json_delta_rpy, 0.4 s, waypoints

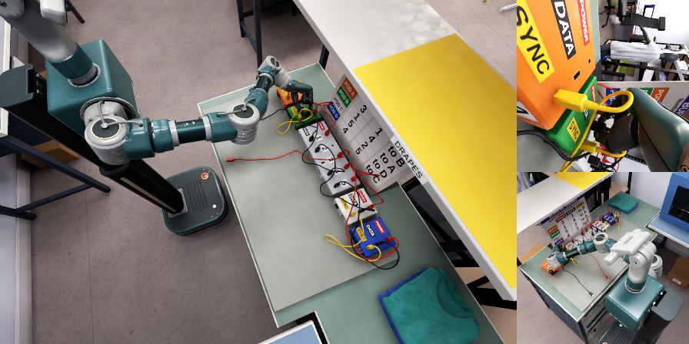R 679 -81 894, 0 -79 -61, 100 1 -2, 2, tips 15 36 123, 15 61 126, 6 45 63, -10 43 56, -22 42 51. Base. Camera 324 -592 1723, 9 37 -92, 93 -35 -5

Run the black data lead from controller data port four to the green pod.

{"arm": {"position": {"x": -4.9, "y": -2.1, "z": -11.3}, "rotation": {"roll": 0.1, "pitch": 0.8, "yaw": -0.2}, "grip": 0.00, "thumb": {"thumb_x": 5.7, "thumb_y": 31.7, "thumb_z": -15.4}, "index": {"index_x": 7.5, "index_y": -35.5, "index_z": -18.5}, "middle": {"middle_x": -0.1, "middle_y": 0.0, "middle_z": -0.1}, "ring": {"ring_x": 0.0, "ring_y": 0.0, "ring_z": -0.1}, "little": {"little_x": 0.4, "little_y": 0.0, "little_z": 0.5}}, "base": {"forward": -0.2, "left": -0.1, "turn_left": 0.0}}
